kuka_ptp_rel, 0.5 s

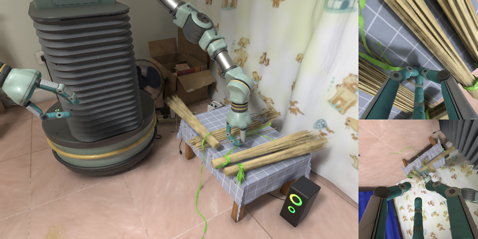R joints 39 51 -52 111 -106 63 92, 449 -120 529, 13 76 -64, -40 63 67, 36, tips 0 -26 147, 22 13 147, -22 13 147. L joints 52 31 -82 30 -114 57 -36, 560 421 256, 12 3 -99, 93 -34 10, 0, tips 0 7 145, 4 -2 145, -6 -1 144. Torso joints 25. Camera 1063 -102 834, -74 38 -56, 47 88 -2

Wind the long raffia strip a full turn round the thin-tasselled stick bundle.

R: GRIP(36.3)
L: PTP_REL {A1 0.54, A2 0.09, A3 -2.87, A4 4.57, A5 -1.14, A6 1.04, A7 -8.79}
L: GRIP(43.4)
